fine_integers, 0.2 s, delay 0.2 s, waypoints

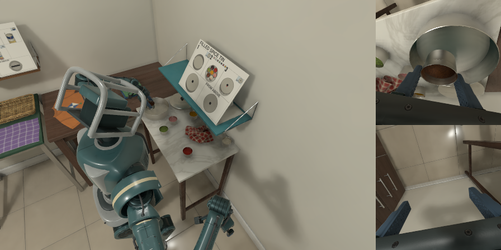R 302 -388 204, 17 0 -99, 0 100 0, 110. L 372 529 111, 40 -21 -89, 47 88 0, 61. Base. Camera 46 -544 1084, 34 58 -74, 86 -51 1
30220,-38766,20425,-63,29719,68,11000,37213,52944,11058,6556,26021,-1544,6059,0,0,0

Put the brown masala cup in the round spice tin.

30319,-38744,20463,-124,29675,24,11000,35654,57807,11181,6748,26012,-1534,5572,31,-48,-1
